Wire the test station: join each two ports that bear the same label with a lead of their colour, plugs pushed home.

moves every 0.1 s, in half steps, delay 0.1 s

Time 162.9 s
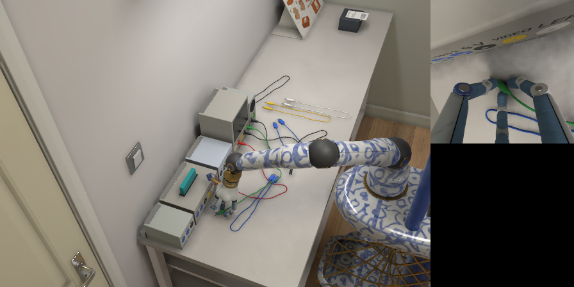C545 R471860520473596490589529535020t500483646i516509647m484509646e556765498

Rt500498501
hold
hold
R499504498497500503500t500499500i496498500m504498500
R499504498497500508500
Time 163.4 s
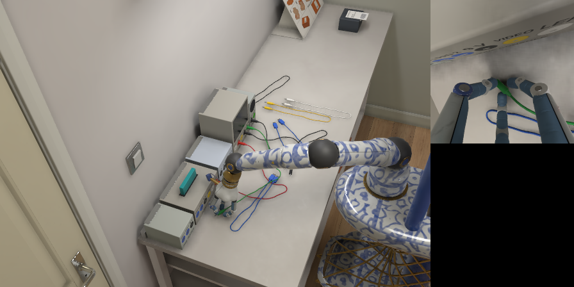C545 R471860520473596490589529535020t500482646i516509647m484509646e556765498

R499506498496500511500i496498500m504498500
R497506497495500512500i496498500m504498500
R499506498495500512500t500501499i498499499m501500499
R500504500497500508500t500505498i495498497m505498497
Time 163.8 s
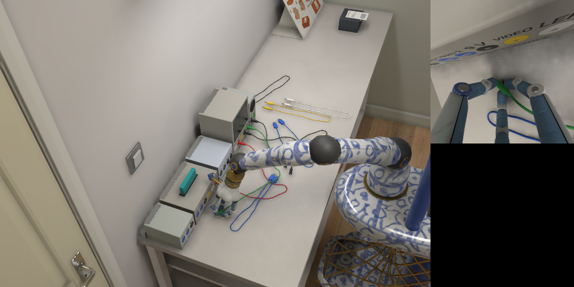C545 R471860519465593486586538534014t500481646i512506646m488506646e557762499

R499500498498500504500t500508497i491496495m509496495
R499496498i490496494m510495495
hold
Ri490496495m510496495
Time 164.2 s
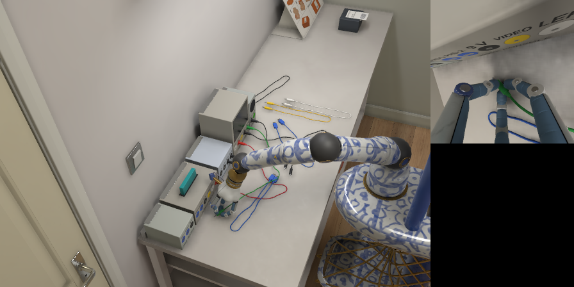C545 R470860519462591485585541533010t500486645i511505645m488505645e558761500

hold
hold
R501490502t500507497i485494492m515494492
R501480502t500509496i483493490m518493490
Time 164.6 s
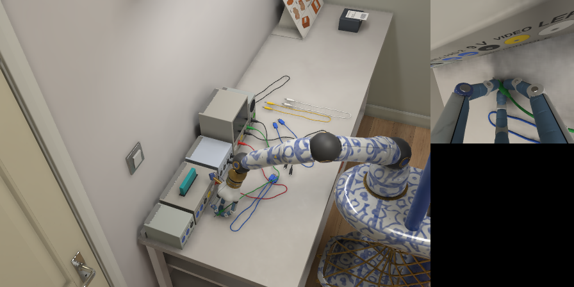C545 R470860519462591485585540533010t500486645i511505645m488505645e558760500

R501472502498500501500i482493489m518493489
R504464505498502501500
R511452517496506501500e520472502
R521440527493510504500e528458508
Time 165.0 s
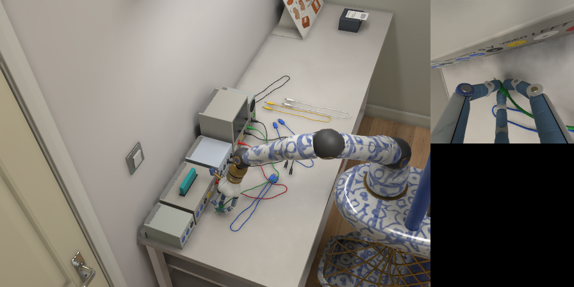C545 R471853520461591485585542532008t500488644i510504645m489505645e560757500

R535436544491514508500i482494489e537444519
R548436559489518509500m518494489
R555444571488520508500i481494489
R556452575490518506500
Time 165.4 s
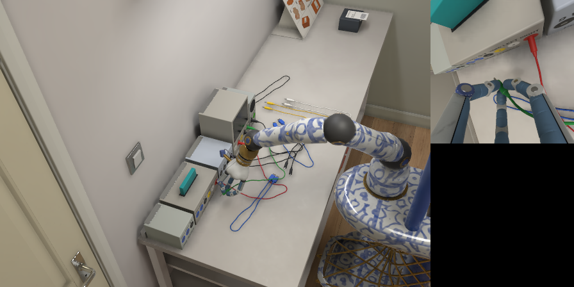C545 R479839531454587483585549518008t500488644i510504645m489505645e568746504

R556462581491518508500m519494489
R556468587491518508500i481495489
R552476589489518509500
R549484592489520509500e518480543
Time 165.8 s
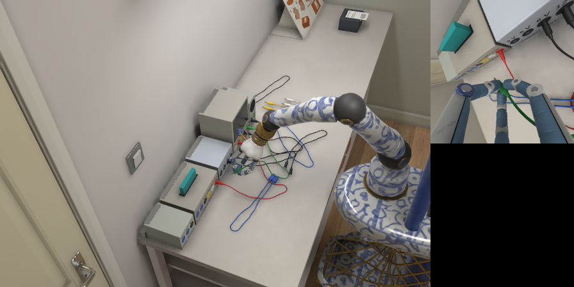C545 R491831549446583484583555502008t500488644i510505645m489505645e577735514

R549492595491520508500e508488540
R548496596492518509500m519495490e502494543
R546500594492518509500i480495489e498500544
R545502596492520509500t500506497m520495489e495504546
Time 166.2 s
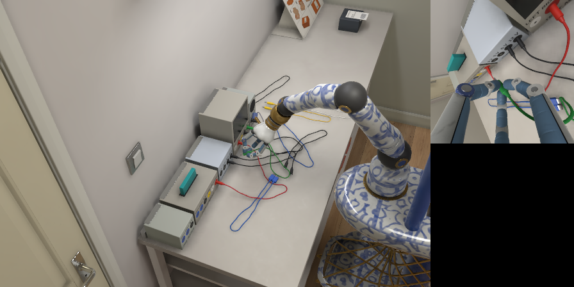C545 R502829569438577487578561487008t500488644i510505645m489506645e579731524

R545502596493520511500e489508549
R546502597492518512500i480495488e487512550
R545506596492518512500m520494488e483518554
R542514596495520512500
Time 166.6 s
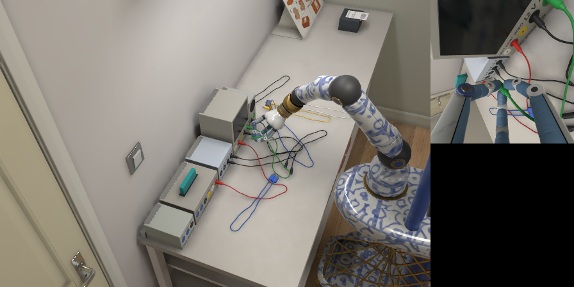C545 R512830590430571491570566472008t500488644i510505645m489506645e577733535

R541520594495520512500t500505498i479495488
R541524594495520512500m520495489
R538532594495518512500t500504498
R535540591496518514500
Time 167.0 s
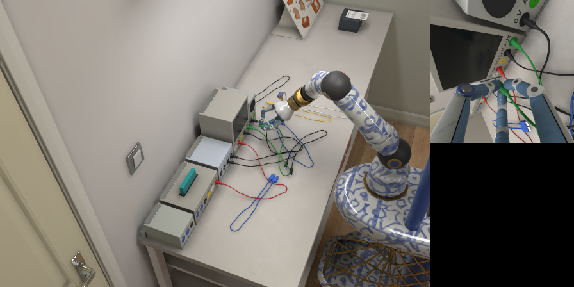C545 R521834611423564499558571460008t500489644i510505645m489506645e573739548

R528548589496520514500i480496488e479560573
R520554582498520513500e480566569
R505554567496516511500e484562558
R490548550498514510500
